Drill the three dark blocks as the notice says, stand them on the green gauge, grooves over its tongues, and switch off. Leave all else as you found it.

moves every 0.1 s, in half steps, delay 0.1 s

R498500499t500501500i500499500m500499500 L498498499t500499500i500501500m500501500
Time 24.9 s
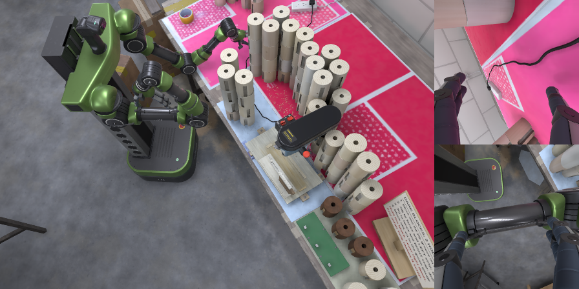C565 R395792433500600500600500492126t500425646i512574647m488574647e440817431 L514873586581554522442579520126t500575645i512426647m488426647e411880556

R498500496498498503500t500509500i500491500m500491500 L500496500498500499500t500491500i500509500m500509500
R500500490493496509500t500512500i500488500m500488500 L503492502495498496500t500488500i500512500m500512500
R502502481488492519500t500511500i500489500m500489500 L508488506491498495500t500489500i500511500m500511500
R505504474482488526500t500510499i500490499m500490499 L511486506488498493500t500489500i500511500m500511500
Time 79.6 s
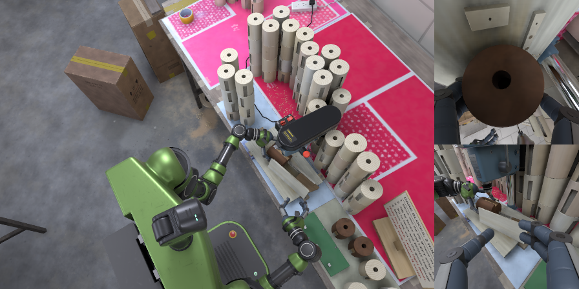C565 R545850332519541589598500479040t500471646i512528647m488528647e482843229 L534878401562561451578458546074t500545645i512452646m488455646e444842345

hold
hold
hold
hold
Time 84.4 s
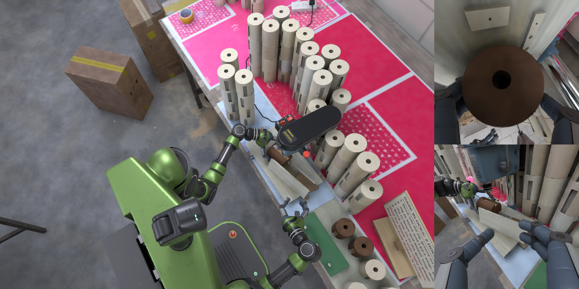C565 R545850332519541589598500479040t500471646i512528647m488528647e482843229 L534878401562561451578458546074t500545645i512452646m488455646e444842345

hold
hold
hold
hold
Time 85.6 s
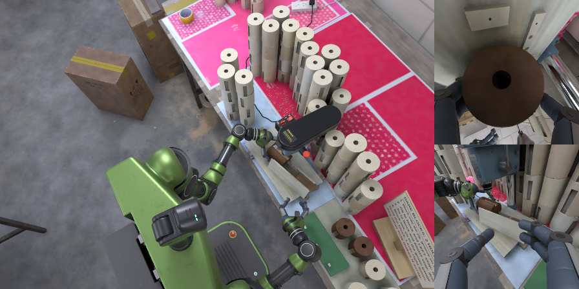C565 R545850332519541589598500479040t500471646i512528647m488528647e482843229 L534878401562561451578458546074t500545645i512452646m488455646e444842345

R507506511491508511500t500484500i500516500m500516500 L477488525
R514512518485514516500t500477500i500523500m500523500 L469482542
R520516526481518521500t500473500i500527500m500527500 L463478550
R522518530479520524500t500475499i500525499m500525499 L454472555503502500500
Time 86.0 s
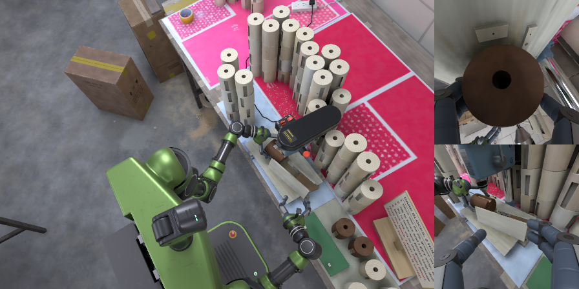C565 R547851334521547586596505474075t500453646i512545647m488545647e484843230 L531876406562561451578458546074t500545645i512452646m488455646e445842347

R525520533476522527500i500517499m500517499 L443468549504504498500
R525520533475524529500i500509499 L425464530510508497500
R525520533475524529500 L408460504515514497500
R524520534475524529500 L395460481519518495500
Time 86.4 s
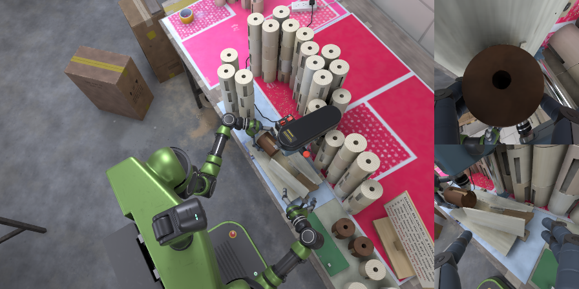C565 R551856340522563575590516460115t500433646i512565647m488565647e490843235 L520871414561562451579456543074t500545645i512452646m488455646e444841352

R525520533475524529500 L389458466522522495500
R525520533476524527500 L389462456525524494500
R527522534476524527500 L392464450525524494500
R527522534475522529500 L400468446525524494500
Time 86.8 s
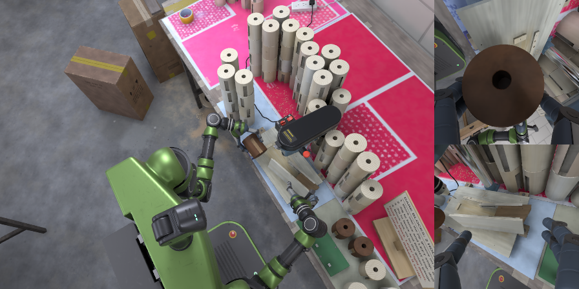C565 R556860346520577561580523444116t500433645i512566646m488566647e498843242 L501865409557567453582448526074t500545645i512452646m488455646e440842347

R528522535475524529500 L410472449522522495500
R527522534475524529500 L427476457519520495500
R527524534475522529500 L445482467514516496500
R528528535472520526500 L468488480
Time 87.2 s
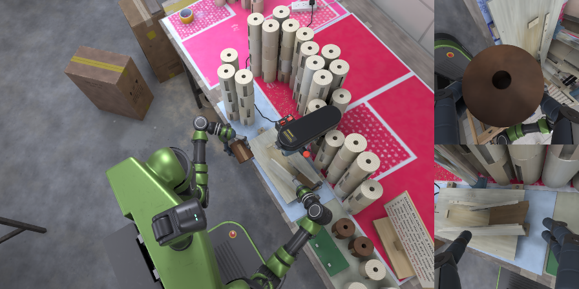C565 R561865352513588546566527430116t500433645i512566646m488566647e506841251 L486861401554571455582443509074t500545645i512452646m488455646e437843339

R527532537469514524500
R526538535468506518500
R521540532469500514500
R517536524473496509500
